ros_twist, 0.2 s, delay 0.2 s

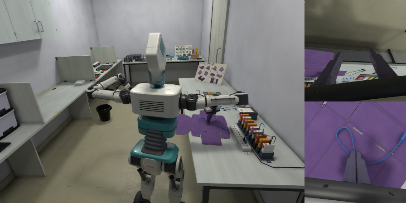R 442 -346 22, 26 18 -95, 58 -82 1, 1. L 428 331 212, 33 -47 -82, 82 58 0, 70. Base. Camera -1041 -372 860, 86 32 -40, 33 -94 -6

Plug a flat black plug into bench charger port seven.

right_twist: {linear: {x: 0.000, y: 0.000, z: 0.000}, angular: {x: 0.00, y: 0.00, z: 0.00}}
right_gripper: {position: 0.000}
left_twist: {linear: {x: 0.000, y: 0.000, z: 0.000}, angular: {x: 0.00, y: 0.00, z: 0.00}}
left_gripper: {position: 0.070}
cmd_vel: {linear: {x: 0.000, y: 0.000}, angular: {z: 0.00}}
